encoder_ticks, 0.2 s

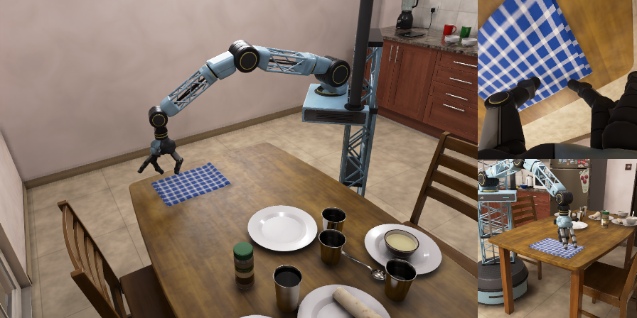R joints -40 68 -8 55 9 57 23, 773 527 81, 0 0 -100, 99 16 0, 52, tips 0 -45 176, 30 124 157, 0 30 178, -30 125 157. Torso joints 541. Camera 0 1835 968, 26 -83 -50, -96 -27 -5
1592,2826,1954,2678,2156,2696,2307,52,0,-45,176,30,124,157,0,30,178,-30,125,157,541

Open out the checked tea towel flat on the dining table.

1583,2853,1916,2633,2197,2719,2488,39,0,-33,175,30,124,157,0,28,178,-30,125,157,541
